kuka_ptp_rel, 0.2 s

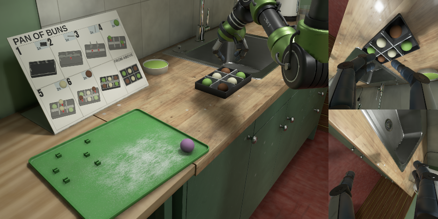R joints 10 -5 113 0 -109 -1, 508 -299 128, 63 -11 -77, 76 -13 64, 126, tips 0 -75 146, 12 74 147, -12 74 147. L joints -18 -5 113 -31 -84 -89, 507 119 132, 32 -27 -91, 40 91 -13, 34, tips 0 26 145, 12 -25 146, -12 -25 146. Torso joints 818. Base. Camera -366 783 540, 78 -37 -50, -43 -90 -1

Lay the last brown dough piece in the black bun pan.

L: PTP_REL {A1 -0.16, A2 -1.03, A3 2.81, A4 0.01, A5 -1.60, A6 -0.78}
L: GRIP(65.8)
L: SET_thumb({thumb_x 0.0, thumb_y 14.7, thumb_z 0.0})
L: SET_index({index_x 0.0, index_y -15.8, index_z 0.0})
L: SET_middle({middle_x 0.0, middle_y -14.6, middle_z 0.0})
